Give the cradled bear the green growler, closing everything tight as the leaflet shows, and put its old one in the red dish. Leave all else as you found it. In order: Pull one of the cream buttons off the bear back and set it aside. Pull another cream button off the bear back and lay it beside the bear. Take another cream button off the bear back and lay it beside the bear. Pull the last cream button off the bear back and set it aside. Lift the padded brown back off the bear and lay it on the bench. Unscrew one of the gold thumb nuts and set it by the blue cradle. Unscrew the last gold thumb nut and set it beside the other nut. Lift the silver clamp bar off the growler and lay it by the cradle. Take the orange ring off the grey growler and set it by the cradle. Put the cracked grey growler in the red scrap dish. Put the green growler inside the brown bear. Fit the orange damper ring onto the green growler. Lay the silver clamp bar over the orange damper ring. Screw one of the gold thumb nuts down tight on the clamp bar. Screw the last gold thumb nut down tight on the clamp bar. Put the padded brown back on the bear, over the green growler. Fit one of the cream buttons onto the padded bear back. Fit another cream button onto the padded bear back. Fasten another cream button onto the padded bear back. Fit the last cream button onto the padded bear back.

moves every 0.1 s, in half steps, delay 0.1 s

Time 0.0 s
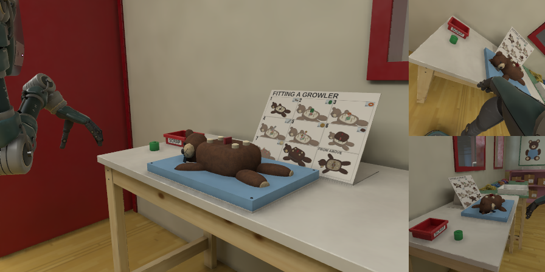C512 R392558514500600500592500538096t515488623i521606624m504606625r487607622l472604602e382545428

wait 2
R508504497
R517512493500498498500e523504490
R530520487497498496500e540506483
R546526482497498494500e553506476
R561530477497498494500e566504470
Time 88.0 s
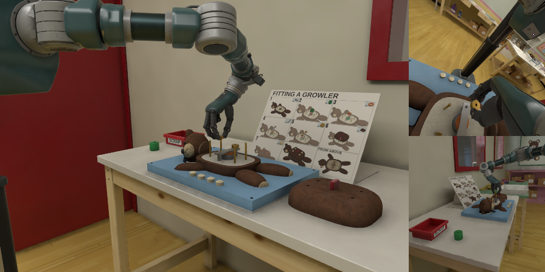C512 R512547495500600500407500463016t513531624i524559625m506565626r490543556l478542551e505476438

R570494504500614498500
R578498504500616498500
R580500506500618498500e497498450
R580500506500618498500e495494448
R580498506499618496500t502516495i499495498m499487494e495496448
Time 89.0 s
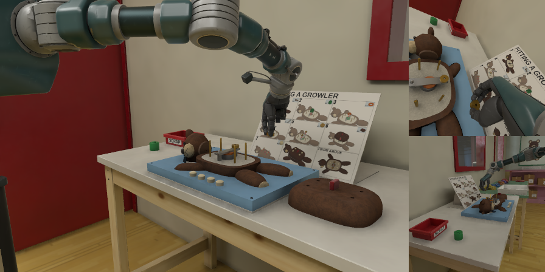C512 R553547498498600499512501599016t514531624i524560624m506564625r490543556l478542551e503475413

R531530503499570496500
R527536503497568496500e506490521
R523544502499564496500
R521550502499560496500
R516556501499552496500
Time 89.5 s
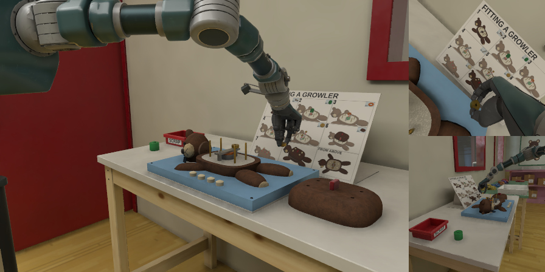C512 R562557498499600501567500574016t514531624i524560624m506564625r490543556l478542551e504473416

R508566501497532496500e502536536
R502570498498512498500e502540532
R497554496
R496528501t502517495
R494512499500500498500
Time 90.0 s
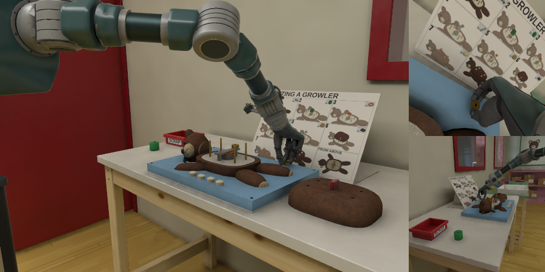C512 R564572499499600500581501559016t514531624i524560624m506564625r490543556l478542551e505479424

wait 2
R496502499t501515495i499496499m500490496
Rt500506499i499498500m500496499
R496500499t500499500i500501500m500501500
hold
Rt500499500i500502500m500502500
R496494499t500499500i500503500m500502500
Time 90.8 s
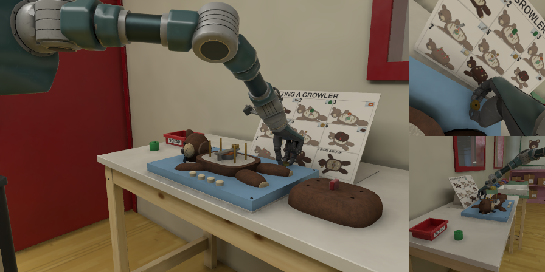C512 R564572499499600500581500559019t515528624i524561625m506565624r490543556l478542551e505480425

R494478499t500496500i500506500m500505500
R494460499t500494500i500509500m500506500r500499502l500500503
R492436499500508500500r500498506l501498505
R486418502500520500500i500505501m501502501r500499504l501497506
R473412507500544500500r500497504l500499503
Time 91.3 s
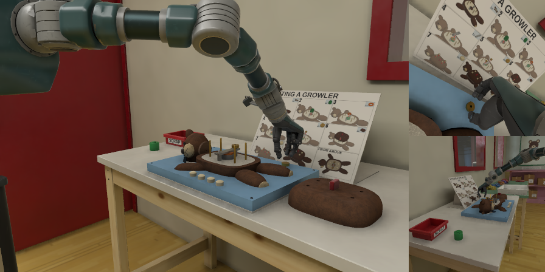C512 R564563499499600500583500556033t515523624i524570625m506571625r490541560l479541555e504477421

R461418509498568498500r500498504l500500502
R453434512498580498500l500500502
R446454514500584498500l501499502
R428474517498594498500r500501501
R412486520498606498500r500501501
